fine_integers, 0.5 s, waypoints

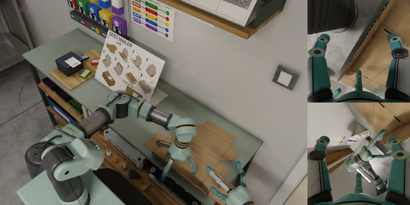R 502 -170 148, 39 91 -15, -91 36 -20, 142, tips 0 -82 147, 71 41 147, -71 41 147. L 459 10 50, -17 0 -99, 49 87 -8, 142, tips 0 82 147, 71 -41 147, -71 -41 147. Base. Camera -66 -347 1106, 51 47 -72, 68 -73 0
50172,-16993,14776,-11206,13729,7084,14210,0,-8229,14674,7078,4086,14670,-7076,4083,14671,45861,987,4963,-7724,-28774,642,14210,0,8203,14691,7058,-4118,14674,-7071,-4057,14654,0,0,0

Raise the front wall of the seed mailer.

62931,-17408,13695,-10371,12283,5584,14210,0,-8227,14678,7067,4080,14675,-7068,4079,14675,40298,1001,2459,-7711,-28705,656,14210,0,8126,14619,7092,-4126,14661,-7012,-4101,14723,1,0,0
